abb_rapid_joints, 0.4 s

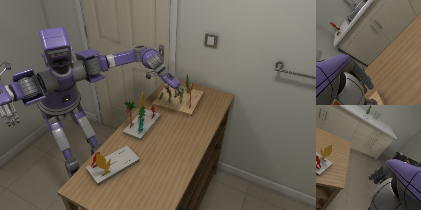R joints 159 78 -70 115 -81 108 -141, 377 -327 357, 0 0 -100, 100 0 0, 96, tips 15 -12 123, 21 106 124, 4 106 125, -13 107 122. L joints 131 79 -83 104 62 -86 39, 516 460 180, -7 20 -98, -93 -36 0, 21, tips 15 -29 125, 21 -65 126, 4 -64 125, -12 -65 122. Torso joints 362. Base. Camera 1410 -376 1042, -62 50 -61, 63 78 0
T_ROB_R: MoveAbsJ [158.6,77.7,-70.3,115.5,-81.0,108.0,-140.8], vmax, fine, tool0;
T_ROB_R: g_MoveTo 96.0;
T_ROB_R: Set_thumb [14.9,-12.0,123.1];
T_ROB_R: Set_index [21.1,105.6,124.2];
T_ROB_R: Set_middle [3.9,106.3,125.3];
T_ROB_R: Set_ring [-12.5,106.7,121.6];
T_ROB_L: MoveAbsJ [130.6,78.5,-82.5,103.6,62.0,-86.2,39.1], vmax, fine, tool0;
T_ROB_L: g_MoveTo 20.7;
T_ROB_L: Set_thumb [14.6,-28.8,124.6];
T_ROB_L: Set_index [21.1,-64.7,125.9];
T_ROB_L: Set_middle [3.6,-64.4,125.4];
T_ROB_L: Set_ring [-12.2,-65.1,121.5];
Set_torso [362.1];
Set_base [0.0,0.0,0.0];

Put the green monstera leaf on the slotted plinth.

T_ROB_L: MoveAbsJ [128.8,87.5,-79.7,97.5,63.4,-81.7,28.9], vmax, fine, tool0;
T_ROB_L: Set_thumb [14.6,-28.9,124.6];
T_ROB_L: Set_ring [-12.0,-65.3,121.4];
